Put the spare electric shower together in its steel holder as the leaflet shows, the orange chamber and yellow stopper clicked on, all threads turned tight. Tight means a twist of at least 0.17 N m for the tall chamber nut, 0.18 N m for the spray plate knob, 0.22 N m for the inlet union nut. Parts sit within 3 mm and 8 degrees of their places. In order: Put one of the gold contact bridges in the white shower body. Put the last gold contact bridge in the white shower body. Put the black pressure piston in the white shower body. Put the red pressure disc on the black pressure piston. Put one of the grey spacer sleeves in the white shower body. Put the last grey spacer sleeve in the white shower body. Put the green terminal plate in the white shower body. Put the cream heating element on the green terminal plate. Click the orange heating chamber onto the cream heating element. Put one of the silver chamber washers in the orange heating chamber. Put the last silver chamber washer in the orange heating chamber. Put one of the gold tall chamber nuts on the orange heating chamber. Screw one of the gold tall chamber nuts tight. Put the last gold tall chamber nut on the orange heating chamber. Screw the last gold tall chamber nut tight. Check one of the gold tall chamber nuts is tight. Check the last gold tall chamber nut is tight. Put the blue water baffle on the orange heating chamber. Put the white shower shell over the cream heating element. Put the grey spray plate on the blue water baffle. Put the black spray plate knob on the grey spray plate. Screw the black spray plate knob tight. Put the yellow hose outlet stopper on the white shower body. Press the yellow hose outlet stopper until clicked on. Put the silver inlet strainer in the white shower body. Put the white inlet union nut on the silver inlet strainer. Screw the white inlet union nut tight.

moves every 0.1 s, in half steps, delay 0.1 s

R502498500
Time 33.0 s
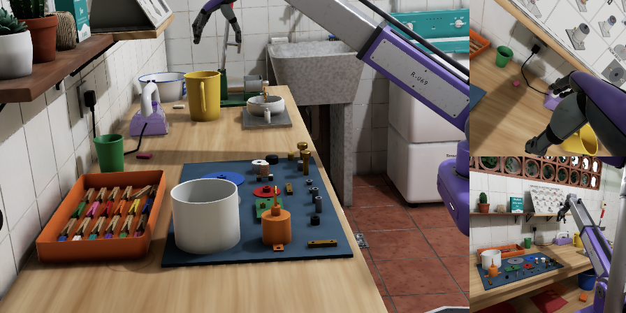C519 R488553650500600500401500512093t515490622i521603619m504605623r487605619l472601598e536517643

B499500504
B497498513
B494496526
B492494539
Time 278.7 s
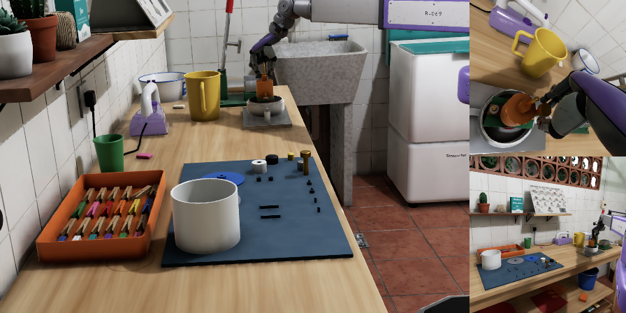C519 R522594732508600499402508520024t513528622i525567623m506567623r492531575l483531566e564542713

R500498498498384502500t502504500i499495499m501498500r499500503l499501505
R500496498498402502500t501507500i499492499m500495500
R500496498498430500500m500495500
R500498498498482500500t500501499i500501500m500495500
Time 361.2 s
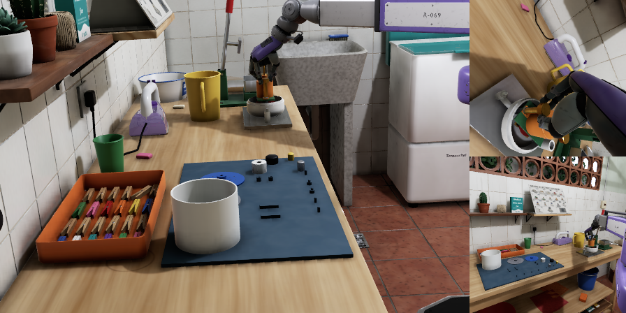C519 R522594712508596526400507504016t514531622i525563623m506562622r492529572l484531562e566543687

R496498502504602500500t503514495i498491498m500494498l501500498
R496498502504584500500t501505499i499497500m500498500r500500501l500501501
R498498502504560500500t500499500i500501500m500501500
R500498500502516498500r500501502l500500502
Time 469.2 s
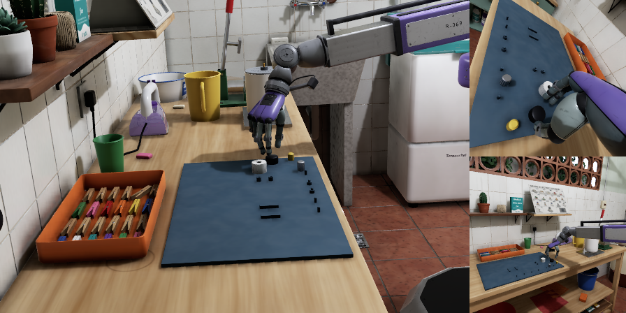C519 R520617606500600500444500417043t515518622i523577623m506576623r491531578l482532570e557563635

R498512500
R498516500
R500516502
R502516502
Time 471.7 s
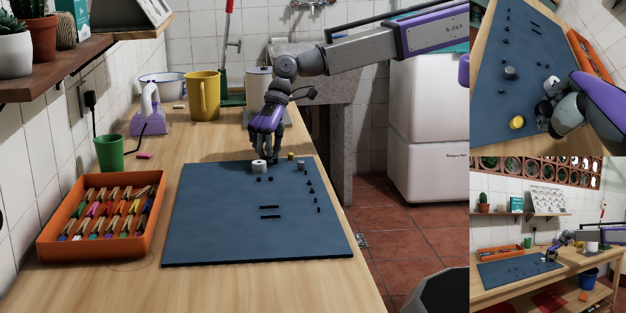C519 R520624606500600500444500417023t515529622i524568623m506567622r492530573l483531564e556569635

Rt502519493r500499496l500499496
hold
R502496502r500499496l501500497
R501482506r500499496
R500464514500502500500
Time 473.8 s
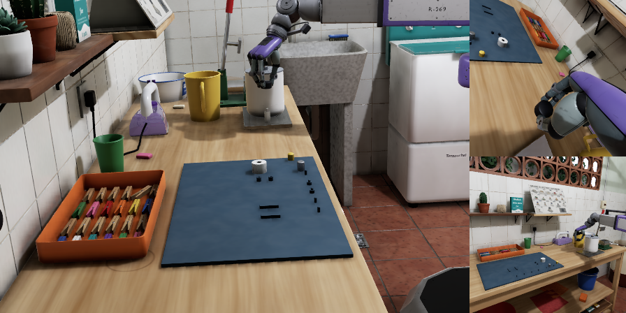C519 R521588681499600496420497440023t515529622i524568623m506567622r492528565l483531557e566539695

R502458607500514500500
R502458609500514500500
R502460607498514500500
R500464607498514500500t503519494r500501498
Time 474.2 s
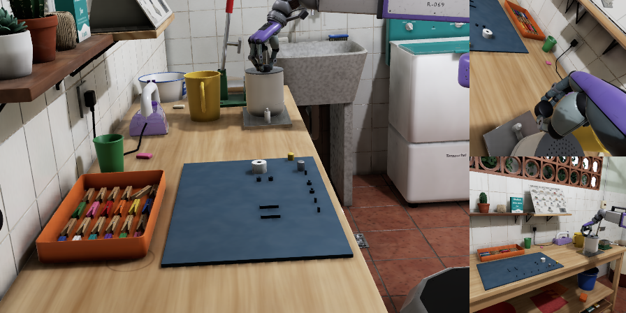C519 R522580703499600495415497448023t515529622i524568623m506567622r492528565l483531557e567533712

R501472601500512500500
R502484591500510500500
R503500567500508500500
R502510540500506500500
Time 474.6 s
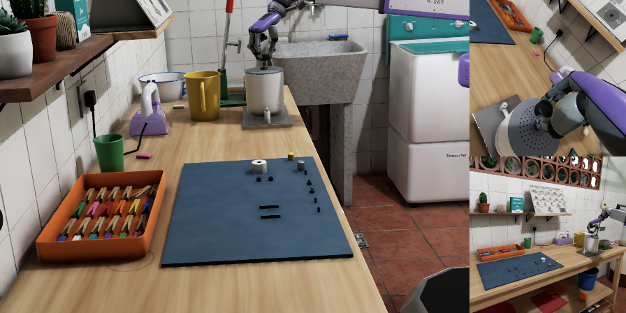C519 R522576721499600494411496454023t516529622i524568623m506566622r492529564l483531557e567530727

R500510516
hold
R502500500
hold
hold
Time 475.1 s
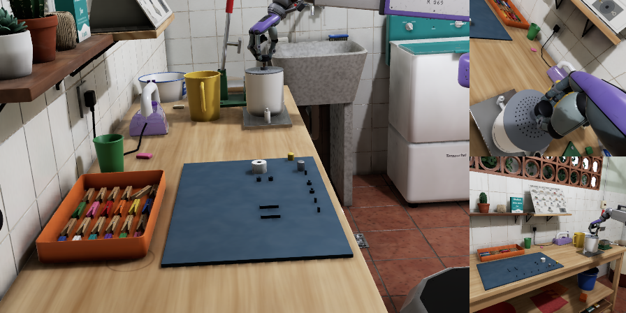C519 R522578723499600494411496456023t516529622i524568623m506566622r492529564l483531557e568531729

hold
R500498498
R500498496
hold
R502498496
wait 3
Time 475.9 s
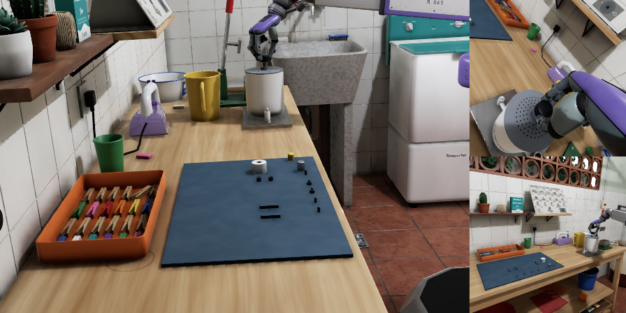C519 R522578722499600494411496456023t516529622i524568623m506566622r492529564l483531557e568531728

R500502500
R498506500498500500500t501519493i498489497m499491497
R498510500
R500512500498500500500
R502512500
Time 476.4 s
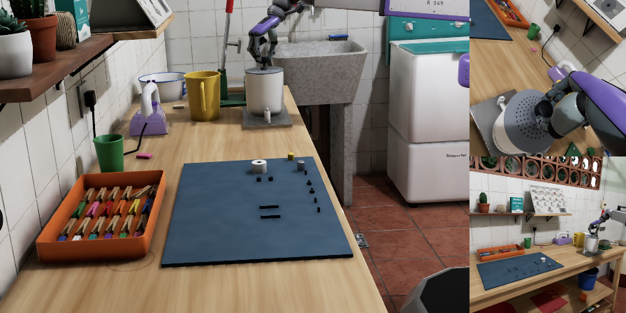C519 R522580723499600493411496456023t516529622i523568623m506566622r492529564l483531557e567533729

R502510500
hold
hold
hold
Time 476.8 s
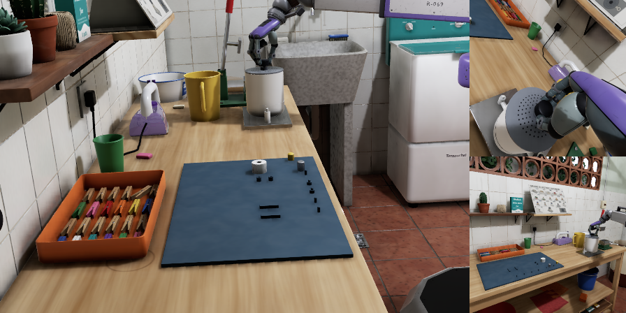C519 R522582723499600493411496456023t516529622i523568623m506566622r492529564l483531557e567534729

R502498500500524500500
R502500498500554500500t501517494m500492497
R504500498500588500500
R504500496502612500500
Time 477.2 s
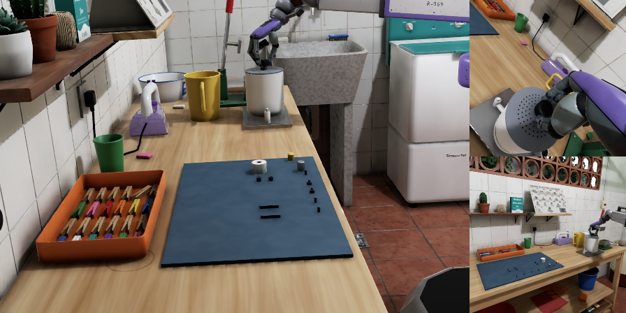C519 R522582723498600493401497486023t516529622i524568623m506566622r492529564l483531557e572535721

R504500496502626500500t501516495i499490498m500493498
R502500496502628502500
R502500496502630500500t501515495
R500500496504630500500
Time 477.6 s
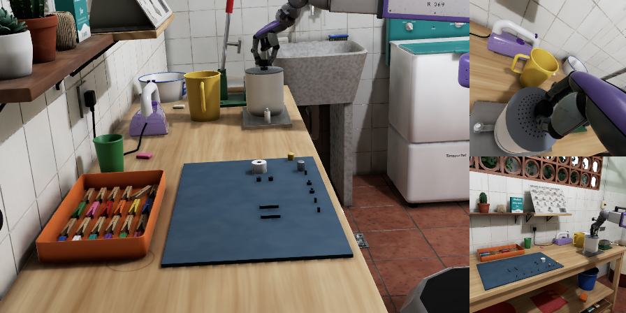C519 R523582722493600497425497566023t515530622i524568623m506567623r492529564l483531557e573535699

R498500496504630498500
R498498496504630498500
R498498498502630498500
R498500498502626498500t501512496i498493498m500495498
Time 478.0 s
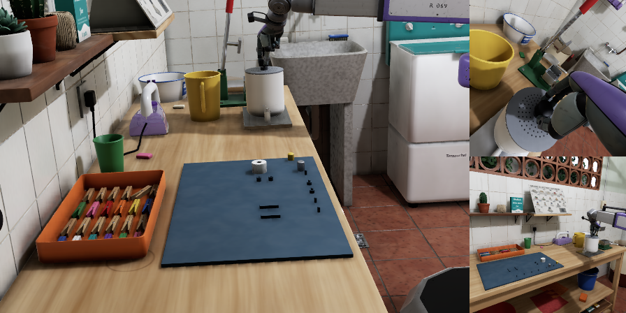C519 R522582722493600504502496600023t515529622i524568623m506566623r492529564l483531557e553535686

R498498498500606496500t501504499i499498499m500498499r500500499l501500500
R500498498500576496500t501500500i500501500m500501500r499500500l501500500
R502498500500522496500t501500500r499500500l500500501
R504498500500468498500t501500500i500501500m500501500r500500499l500500501
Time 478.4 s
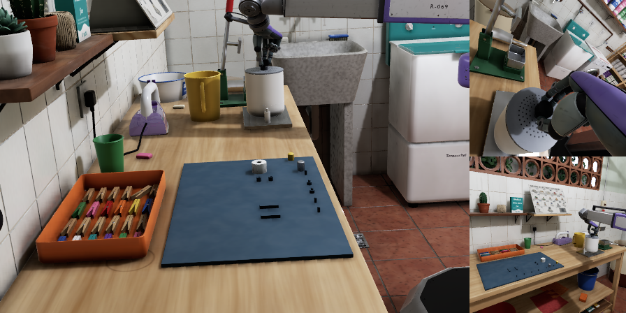C519 R522582722496600507551496586026t514527622i524569623m506568623r492529565l483531556e537535687

R504498502496418496500t501500500i500501500m500501500r500500499
R504498504494388495500t500499500i500502500m500502500
R502496504495372493500
R500496504497370494500t500499499
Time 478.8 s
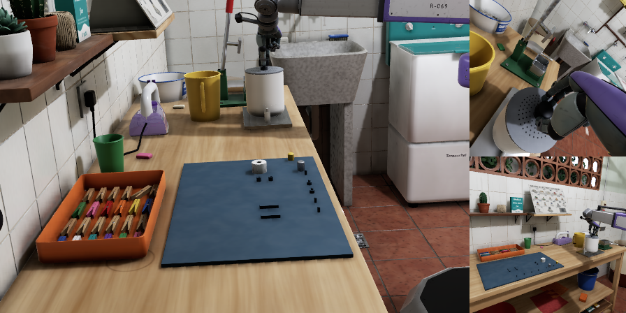C519 R522582722497600502487498599030t515525622i524571623m506570623r492529565l483531557e555534688

R500496502499370494500i500499500
R500496502498370496500i500498500
R500496500498370500500
R500496500498370502500t499501500
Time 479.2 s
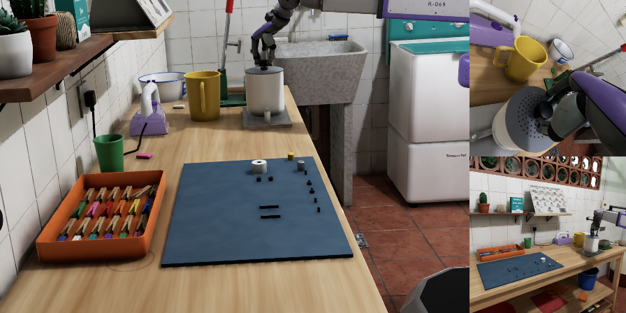C519 R522582722502600500415502553030t515524621i524569623m506570623r492529565l483531557e570533701

R500496500498370504500
R500496498498372504500
R500496498498392504500t500502500
R500496498498420502500
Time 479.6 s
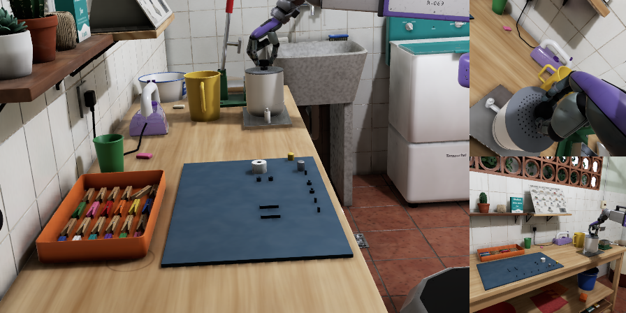C519 R522581722500600501403501474030t515525622i524569623m506570623r492529565l483531557e569533720

R500496500498454500500
hold
hold
R500498498
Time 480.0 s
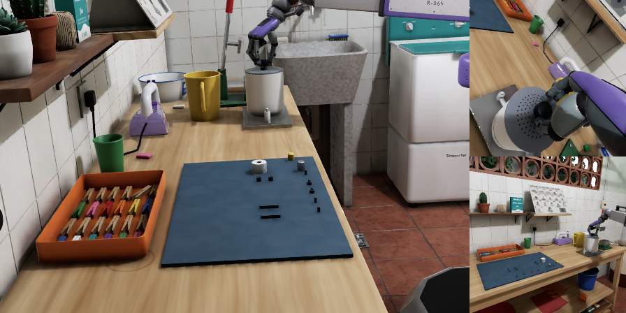C519 R522581722500600500410500456030t515525622i524569623m506570623r492529565l483531557e567533725

Rt499503500
Rt499500500i500499500m501497500r499502513l499501514
R498498498i500497500m501495500
hold
hold
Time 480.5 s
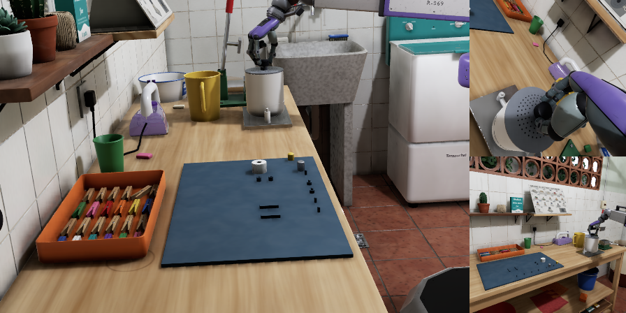C519 R521581722500600500410500456028t515524622i524567623m506567623r491531577l482531569e566533725

Rt500501500i500497500m500501500
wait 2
Rt501508499i499499500m500495499r500500499l501500500
Rt501514497i499496499m499492498r500499496l502500497
Rt501512497i499497499m499494498l502499496
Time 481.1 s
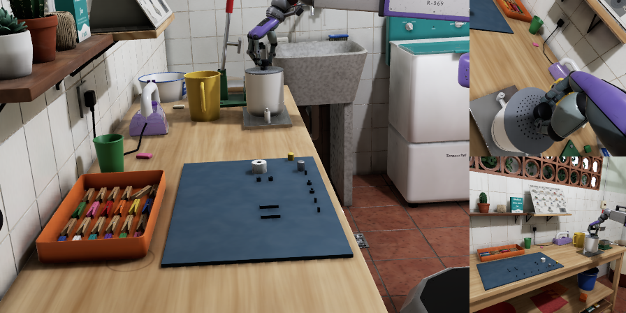C519 R521581722500600500410500456026t515524622i524566623m506565623r491531577l482532569e566533725

R502500498500512502500t501513497i499495499m500494498r500499496
R500500498500536500500t501513496r500499496l502499496
R500500498500568500500r500499496l501499496
R500500500500600500500t502514496i499495499m500494498r500499496l501499496
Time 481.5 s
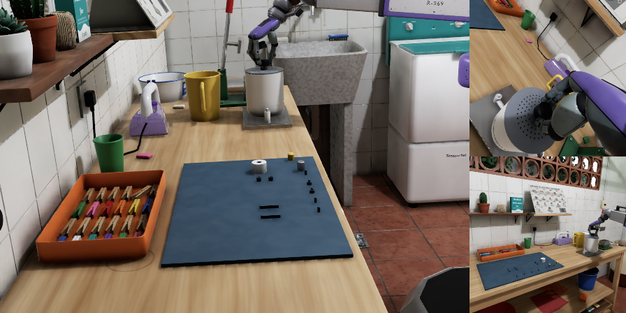C519 R521581722501600500403501476025t514525622i524565623m507565623r492530573l483530564e569533720

R502498500502622500500t502516495i499494498m499493497r500499496l501500497
R502498500502628500500t502517495i499493498m499492497r500499496l501500497
R502498500502630500500t503517495i499492498m499491497r500499496
R502498500502632500500r500499496l500501498
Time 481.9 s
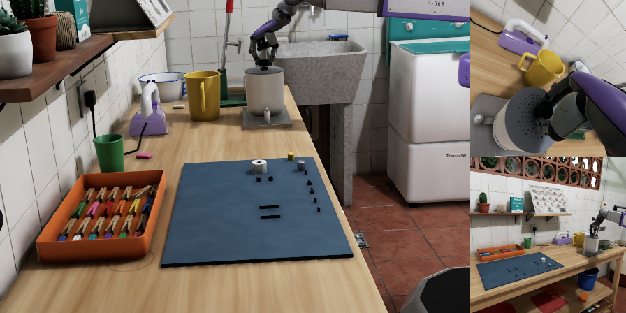C519 R522581722500600498417501556024t514526622i524566622m506565623r492528569l484530559e570533701

R502498500504630498500r500500496
R502498500504630498500
R502498500502630498500
R502498500502630498500t502517495r500500497l500500499
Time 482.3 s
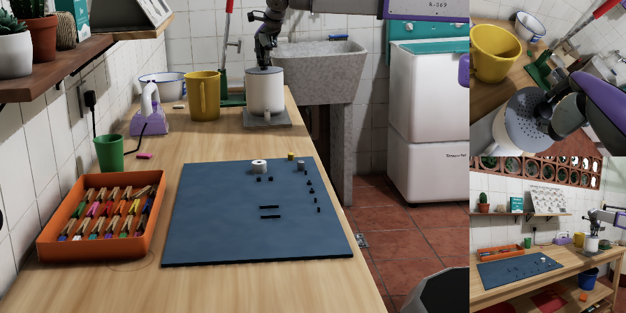C519 R522582722499600499491501600024t515526622i524566623m506565623r492528566l483531557e553533689

R502496500502618498500t501509498i499496499m500496498r500500499
R502496500502596496500t500501500i500501500m500501500r500500501l500500501
Rt501499500r500500501l500500501
R502498500500494498500i500501500
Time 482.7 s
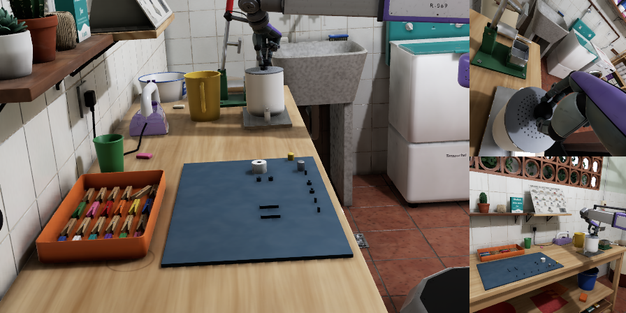C519 R522581722500600500551500586027t514524622i524567623m506566623r492528566l483531557e536533691

R502498500500440500500t501500500i500501500m500500499
R502498500500400500500t500499500i500502500m500501500
R500498500500378500500m500502500
R500498500500372500500t500499499
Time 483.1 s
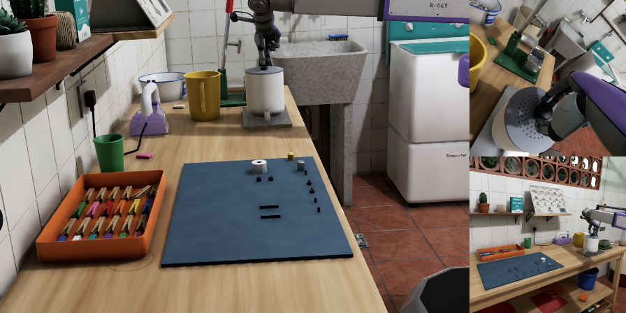C519 R522582722500600500497501600030t515523622i524568623m506567623r492528566l483531557e550533689

R500498498500372502500
R500498498500372502500m500502500r500500503l500500502
R500496498500368502500t500501500i500501500m500503500r500500504l501499505
R500496500500370504500t500501501i500502500r499502508l500501508
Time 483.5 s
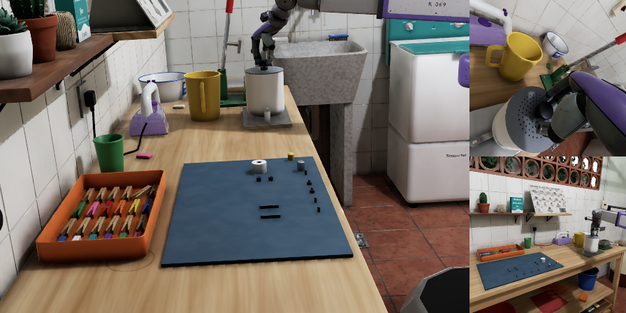C519 R521582722502600500422502562032t515523621i524569623m506570623r492528569l483530559e568533699

R500496500498370504500m501501500r500501505
R502498498498370504500r500501503l499501505
R500496498498382502500t500503500i500499500m501496500r500502504l499501506
R500496500496406502500t500506500i500497500m500495500
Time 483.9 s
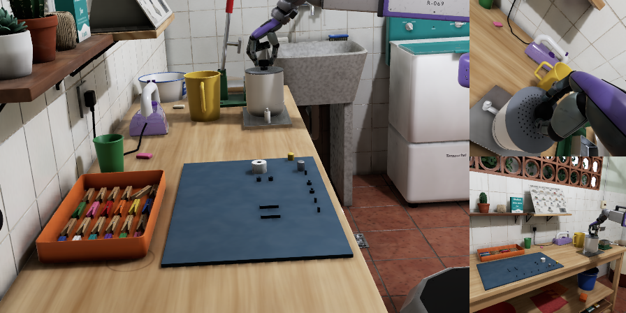C519 R522582722501600502402501482032t515524622i524570623m507570623r492530575l482531567e570533718

R500496500496452502500t500502500m500495500l500501504
R500498500496506502500t500500499m500495500
R500498500498560500500i500498500m500500499
R500500500500598498500i500498500m500500499
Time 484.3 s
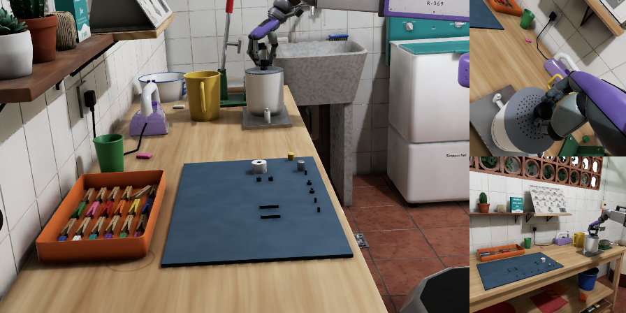C519 R521582722500600500403500477028t515523622i524567623m507566623r492532578l482532570e569533720

R502498498500620500500t500501500i500498500
R502498498502628500500i500497500
R502496500502630500500t500503500i499501500
R500496502504630500500t501509498i499497500m499495499r500499497l501500498
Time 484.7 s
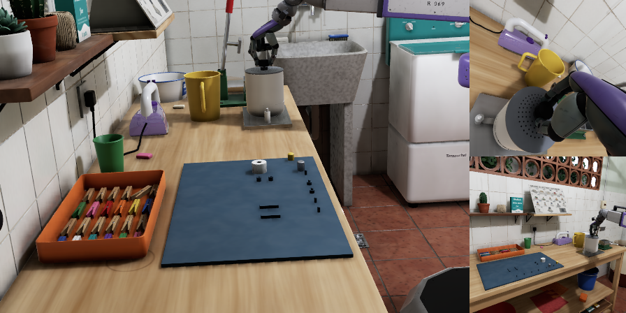C519 R522582722501600498417502556028t515524622i524567623m507568623r492532578l482532570e570533701

R502496502504632500500t502516495i498494498m499491497r500499496l502499496
R502498500504630498500t502517495i499492498m499491497r500499496
R500496500502630498500t503518495i499491498r500499496l502499496
R500496500502632498500m500492498r500499496l501499496
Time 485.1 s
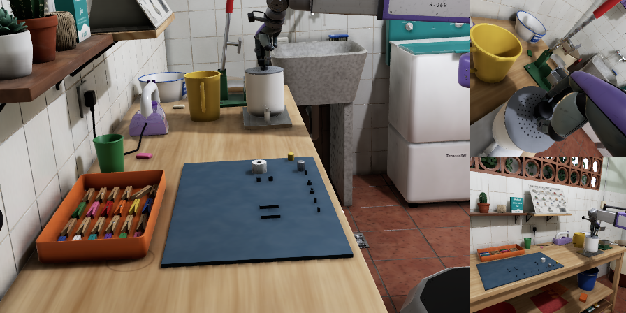C519 R522582722499600499490501600023t514526621i524565622m506564622r492530574l483531566e553533689

R502496500502620498500t502509498i499496499m500496499r500500499l501500499
R502496500502594496500t501500500i500501500m500501500r500501502l500500502
Rt501500500
R500496500500494498500t501500500i500501500
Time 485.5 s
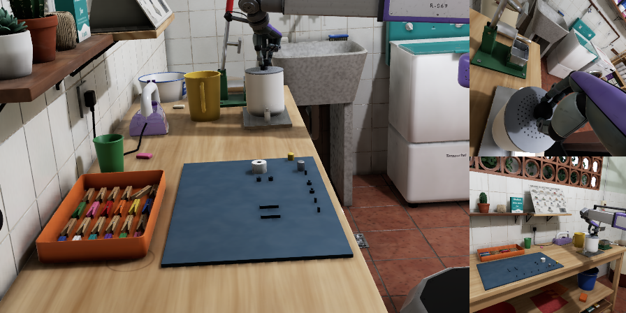C519 R522582722499600500550500587026t513525622i524566623m506565623r492531575l483530565e538533690

R500498500500442500500t501500500i500501500m500501500l500501501
R500498500500402500500i500502500
R500498500500380500500t501500499i500501500m500501499
R500498500500370500500t500500499m500500499
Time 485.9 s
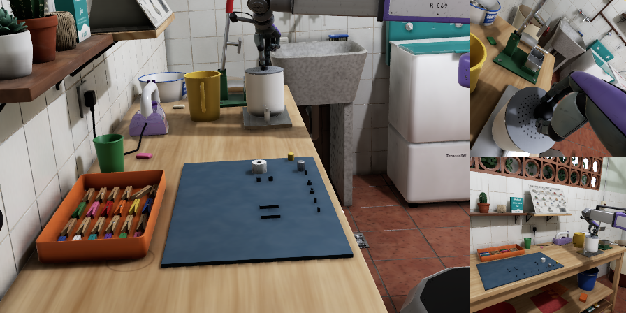C519 R522582722500600500509500600029t514524622i524568623m506567623r492531576l483531566e544533689

R500498498500370502500t500500499
R502496498500368502500
R502496498500370502500
R500496498500370504500
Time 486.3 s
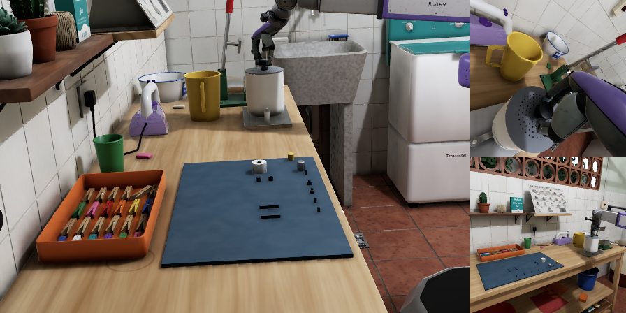C519 R522582722502600500422501562029t514524621i524568623m506567622r492531576l483531566e568533699

R500496500498370504500t500501500
R500496500498370504500
R500496498498384502500
R500496498496406502500m500499500
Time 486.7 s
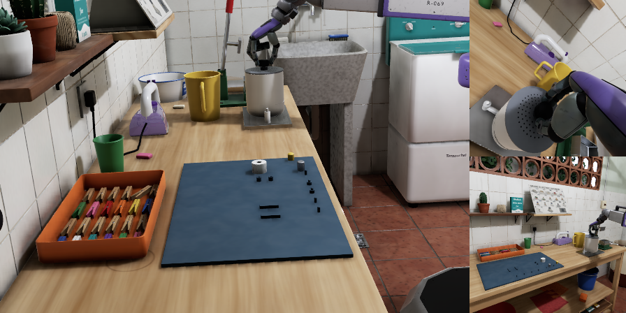C519 R522582722501600502402501482029t515524621i524568623m506567622r492531576l483531566e570533718

R500498500496438502500t499501500
R500498500t499502500
R500498498498490500500
hold
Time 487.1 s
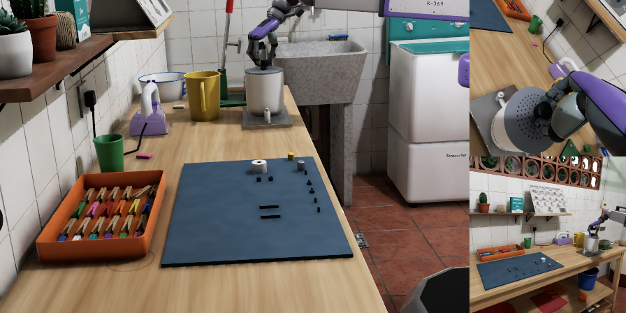C519 R521582722500600500410500456028t514524621i524568623m506567622r492531576l483531566e567533725

hold
Rt501500501m501501501r499500502l499501504
Ri500497500m501497501
hold
Ri500497500m500495500l500501502
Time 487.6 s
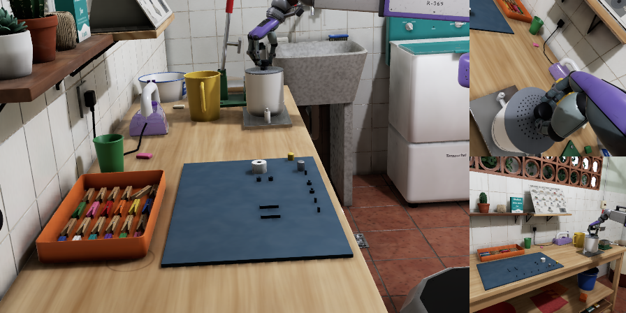C519 R521581722500600500411500455028t514523622i524566623m507565623r491531578l482532570e566533725

Ri500496500m500501500
hold
Rt501506499i499500500m500496499
Rt501513497i499497499m500492498r500499496l501500498
R502498500500504500500i499496499l502499496
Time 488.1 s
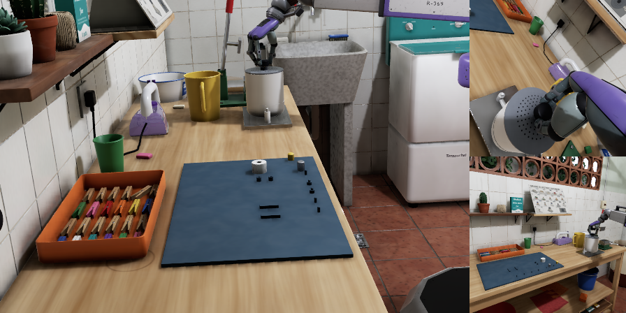C519 R521581722500600500411500455026t515524622i524565623m507565623r491531578l482532570e566533725

R502498500500526500500t501514496i499494498m499493497r501499496
R502498500500552500500m499492497r501499496l502500496
R502498498502586500500r500499496l501499496
R502498500502612500500t502514496i499494499r500499496l501499496
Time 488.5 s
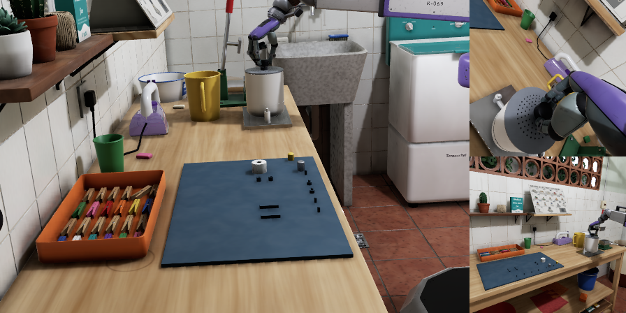C519 R521582722500600499403500477024t514525622i523565622m506564623r492530574l483531565e570533718

R502498500502626500500t502515496i499492499m500492497r500499496l501499496
R502498500502628500500t503517495i499491498m500490496r500499496l501500496
R502498500502628500500t502518495r500499496
R502498500502630500500r500499496l500500498
